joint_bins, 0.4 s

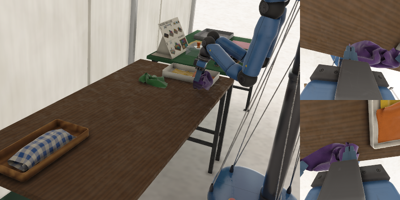R joints -11 -1 117 -2 -106 12, 444 -155 936, 17 0 -99, -4 -100 -1, 2. L joints -32 3 112 -6 -107 34, 427 25 937, 17 0 -99, 7 -100 1, 2. Torso joints 753. Base. Camera -43 1965 1632, 33 -86 -40, -92 -39 7

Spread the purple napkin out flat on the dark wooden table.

128 129 130 128 124 128 11 128 129 130 128 124 127 15 157 128 128 128
